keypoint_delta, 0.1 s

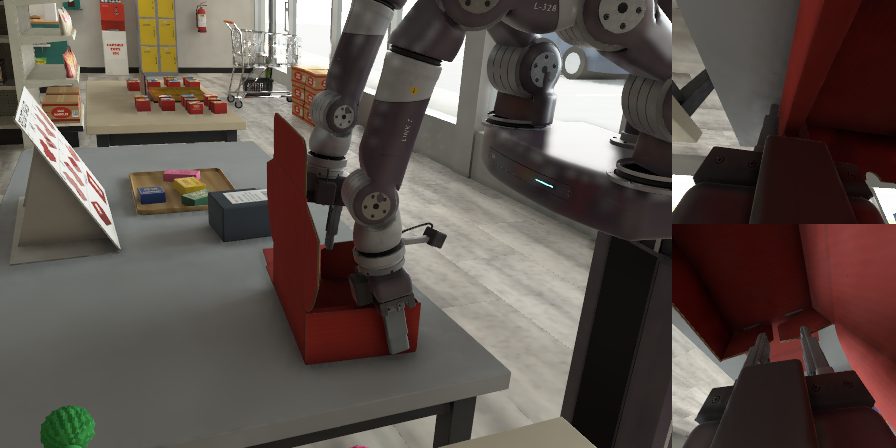R -23 389 979, -12 99 -3, -98 -12 -16, 45. L 103 449 756, 23 97 7, -26 -1 97, 17. Base. Camera 472, 1 34 94, 100 -4 0

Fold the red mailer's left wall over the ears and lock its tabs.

R500508501505501499496499498 L498501501503500491499499507 B500500500
